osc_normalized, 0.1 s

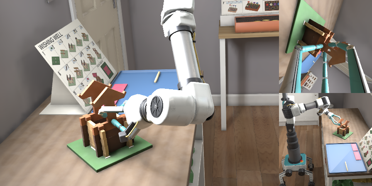R 608 20 923, 66 -65 -38, 26 -28 92, 25, tips 0 -17 198, 19 7 199, -18 7 199. Base. Camera 315 948 1383, 20 -90 -38, -98 -18 -10

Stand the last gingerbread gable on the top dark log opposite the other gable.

[0.004, 0.002, -0.009, 0.000, 0.000, 0.000, 0.89, 0.000, -0.013, 0.000, 0.019, 0.010, 0.000, -0.015, 0.014, 0.006, 0.000, 0.000, 0.000]
